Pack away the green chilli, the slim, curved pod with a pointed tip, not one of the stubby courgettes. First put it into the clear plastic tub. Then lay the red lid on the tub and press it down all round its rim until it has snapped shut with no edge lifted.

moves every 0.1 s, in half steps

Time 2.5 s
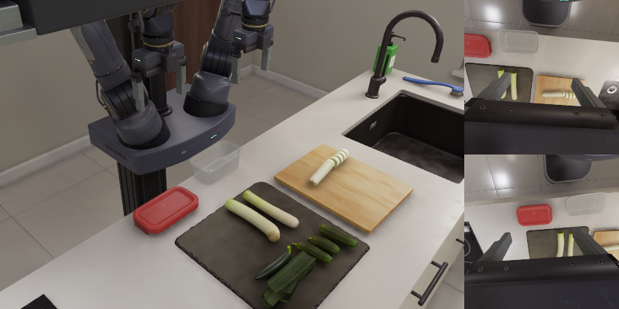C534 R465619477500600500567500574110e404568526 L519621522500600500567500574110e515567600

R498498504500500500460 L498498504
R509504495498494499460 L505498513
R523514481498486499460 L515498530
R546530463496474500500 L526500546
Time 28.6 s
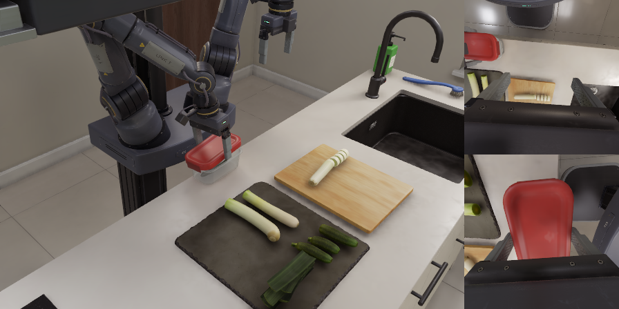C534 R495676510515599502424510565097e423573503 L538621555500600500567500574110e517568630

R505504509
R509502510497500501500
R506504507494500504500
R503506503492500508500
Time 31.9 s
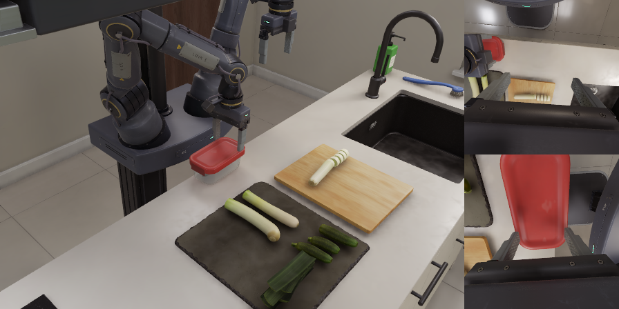C534 R506675519499600499423500564080e442576498 L538621555500600500567500574110e517568630

hold
R497504501
R497514501
R497522501
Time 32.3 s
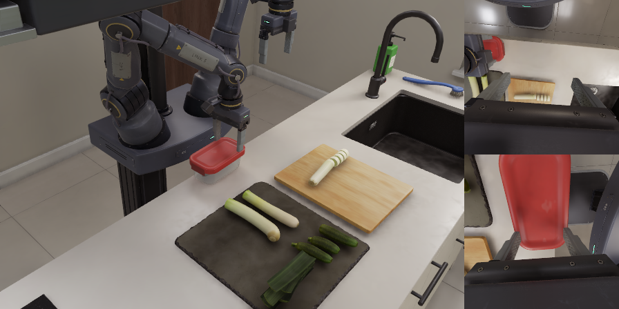C534 R506676519500600500423500564076e442577498 L538621555500600500567500574110e517568630

R499522502
R500526500
hold
hold
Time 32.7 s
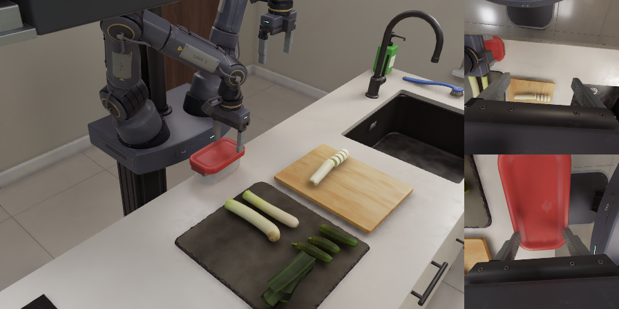C534 R506676519500600499423500564076e443577497 L538621555500600500567500574110e517568630

hold
hold
R498508499
R496492498
R484484482
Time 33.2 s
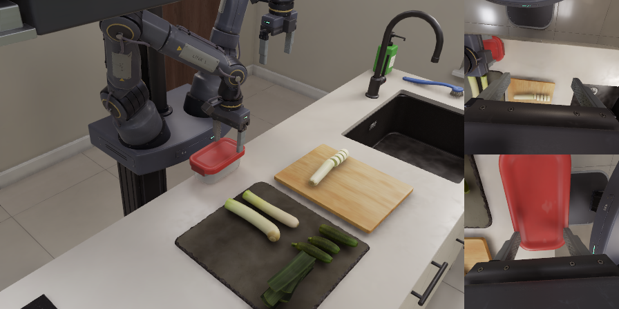C534 R505676519500600500423500564076e443577498 L539621555500600500567500574110e517568630

R470482468
R461492458500500500500
R462502460
R477514473
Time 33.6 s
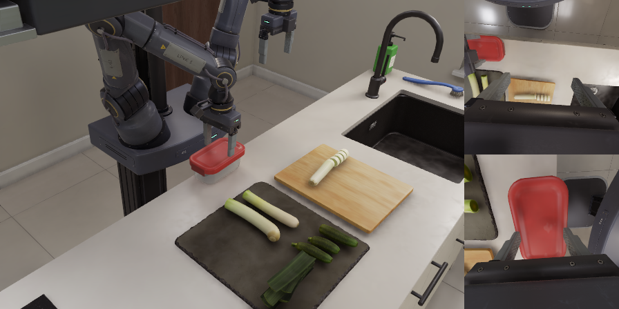C534 R498675511500600500423500564076e434575499 L538621555500600500567500574110e517568630

R490520492
R498522499
R499522502
R499524502
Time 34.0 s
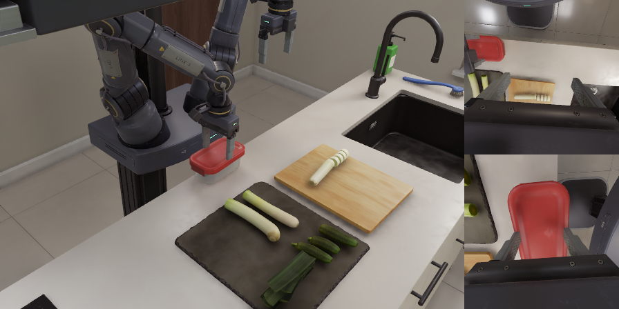C534 R498676510500600500423500564076e434575498 L538621555500600500567500574110e517568630

R499520502
R499506502
R496492498
R483486484
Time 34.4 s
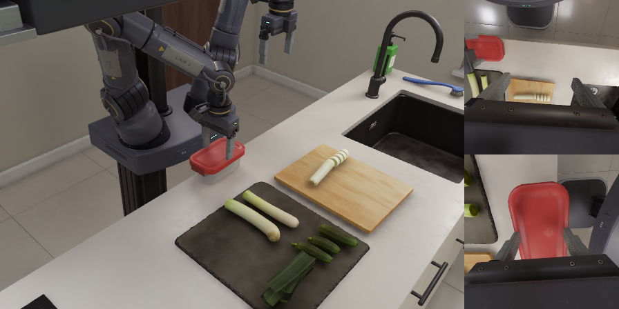C534 R498676510500600500423500564076e433575498 L538621555500600500567500574110e517568630

R470484468
R461492458
R465500459
R478512475
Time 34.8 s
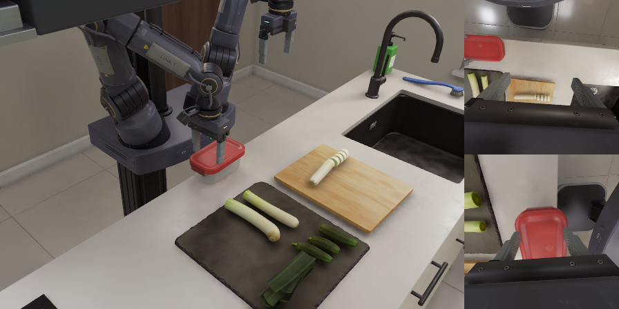C534 R491675501500600500423500564076e426574501 L538621555500600500567500574110e517568630

R490522492
R497524501
R499520502
R499522502
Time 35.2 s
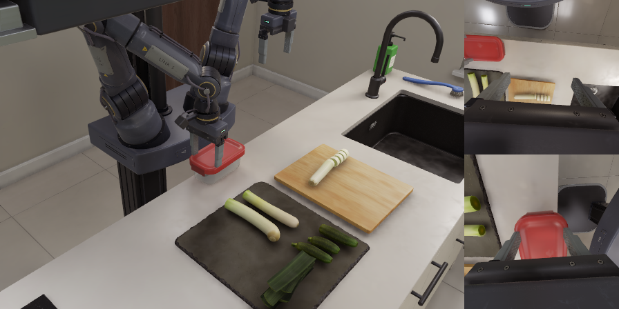C534 R490676501500600500423500564076e426574500 L538621555500600500567500574110e517568630

hold
hold
R499506502500500500534
R499486502
R497452503
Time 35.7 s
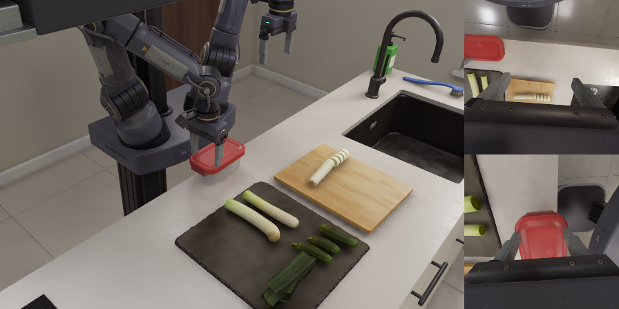C534 R490675501500600500423500564076e425574501 L538621555500600500567500574110e517568630

R492422508
R475412518
R461420525
R453426530
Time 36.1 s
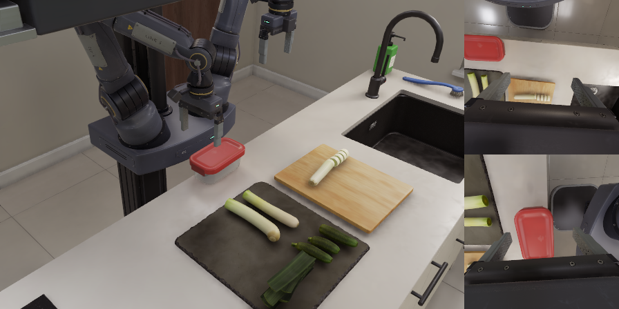C534 R485657504500600500423500564110e415570512 L538621555500600500567500574110e517568630

R452438532
R461456527
R473470519
R485484509
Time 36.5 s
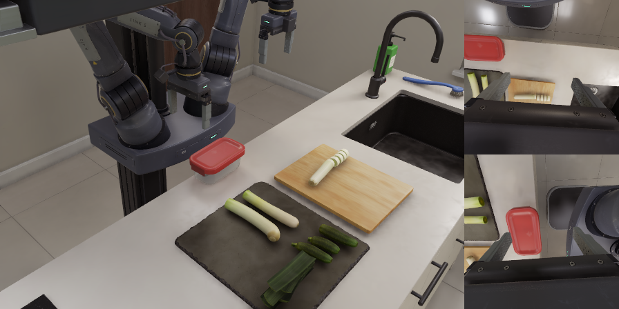C534 R478649509500600500423500564110e405569524 L538621555500600500567500574110e517568630

hold
hold
hold
hold
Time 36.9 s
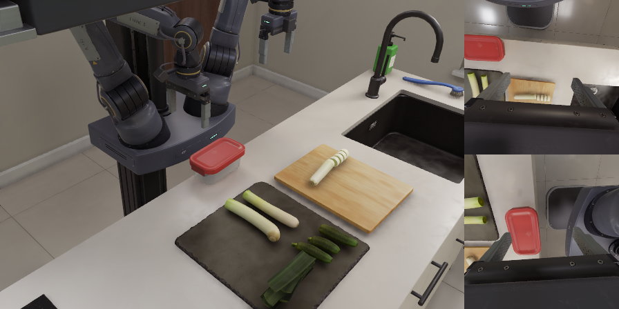C534 R478649509500600500423500564110e404569525 L538621555500600500567500574110e517568630

hold
hold
hold
hold
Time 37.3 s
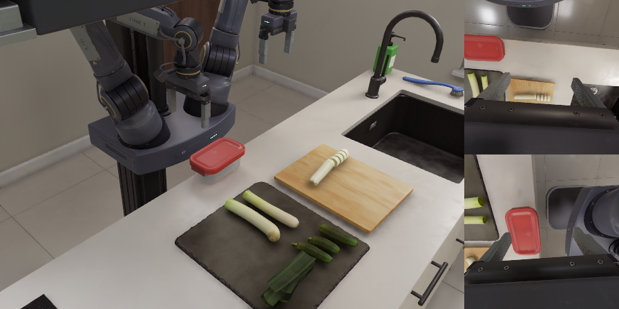C534 R478649509500600500423500564110e404569525 L538621555500600500567500574110e517568630

hold
hold
hold
hold
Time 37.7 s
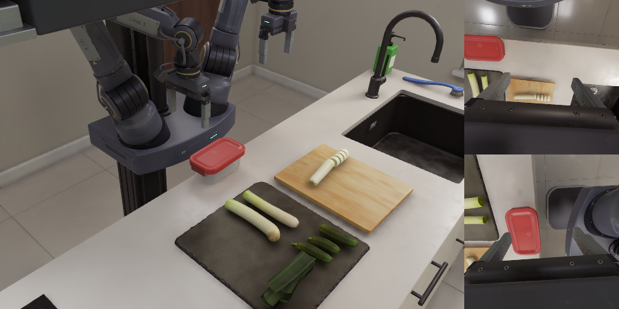C534 R478649509500600500423500564110e404569525 L538621555500600500567500574110e517568630

done
